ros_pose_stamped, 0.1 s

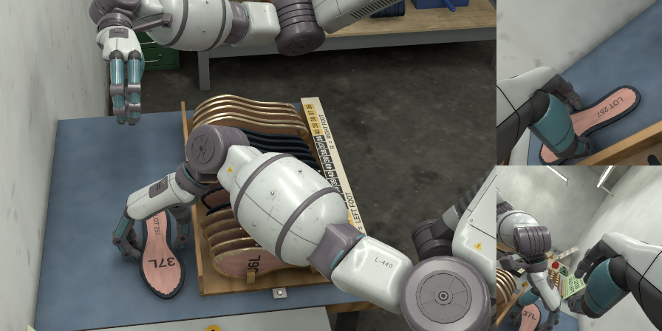R 789 29 231, 0 65 -76, 0 76 65, 36, tips 21 30 153, 30 86 155, 6 86 155. L 764 147 13, 2 6 -100, -100 -2 -2, 59, tips 21 -16 153, 30 -93 155, 6 -97 155. Base. Camera 712 1062 993, -10 -75 -66, -99 12 1
right_pose: {position: {x: 0.7888, y: 0.0286, z: 0.2306}, orientation: {x: 0.000, y: -0.937, z: -0.349, w: 0.001}}
right_gripper: {position: 0.0360}
right_thumb: {thumb_x: 0.0212, thumb_y: 0.0298, thumb_z: 0.1535}
right_index: {index_x: 0.0296, index_y: 0.0863, index_z: 0.1546}
right_middle: {middle_x: 0.0055, middle_y: 0.0861, middle_z: 0.1549}
left_pose: {position: {x: 0.7641, y: 0.1469, z: 0.0135}, orientation: {x: -0.714, y: 0.699, z: 0.017, w: 0.028}}
left_gripper: {position: 0.0590}
left_thumb: {thumb_x: 0.0211, thumb_y: -0.0159, thumb_z: 0.1531}
left_index: {index_x: 0.0298, index_y: -0.0934, index_z: 0.1547}
left_middle: {middle_x: 0.0058, middle_y: -0.0971, middle_z: 0.1546}
base: {forward: 0.0000, left: 0.0000, turn_left: 0.000}

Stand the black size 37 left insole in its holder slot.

right_pose: {position: {x: 0.7892, y: 0.0285, z: 0.2307}, orientation: {x: 0.000, y: -0.937, z: -0.349, w: 0.002}}
right_gripper: {position: 0.0355}
right_thumb: {thumb_x: 0.0212, thumb_y: 0.0300, thumb_z: 0.1535}
right_index: {index_x: 0.0303, index_y: 0.0864, index_z: 0.1551}
right_middle: {middle_x: 0.0055, middle_y: 0.0854, middle_z: 0.1544}
left_pose: {position: {x: 0.7667, y: 0.1469, z: 0.0454}, orientation: {x: -0.714, y: 0.699, z: 0.014, w: 0.031}}
left_gripper: {position: 0.0444}
left_thumb: {thumb_x: 0.0223, thumb_y: -0.0393, thumb_z: 0.1499}
left_index: {index_x: 0.0295, index_y: -0.0798, index_z: 0.1525}
left_middle: {middle_x: 0.0058, middle_y: -0.0894, middle_z: 0.1532}
base: {forward: 0.0000, left: -0.0001, turn_left: 0.000}
